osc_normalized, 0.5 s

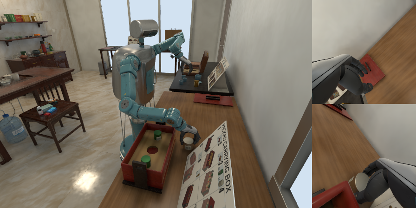R 514 -482 39, 0 0 -100, 90 43 0, 55, tips 15 7 125, 21 78 126, 4 77 126. L 414 113 261, 0 0 -100, -100 2 0, 32, tips 15 -24 124, 21 -70 125, 4 -71 126. Base. Camera 542 -1209 664, -25 85 -47, 96 27 -3

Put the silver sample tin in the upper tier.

[0.000, 0.000, 0.000, 0.000, 0.000, 0.000, 0.23, -0.001, 0.073, -0.006, 0.001, -0.043, -0.009, -0.002, -0.036, -0.008, 0.000, 0.000, 0.000, 0.000, 0.000, 0.000, 0.33, 0.000, 0.000, 0.000, 0.000, 0.000, 0.000, 0.000, 0.000, 0.000, 0.000, 0.000, 0.000]
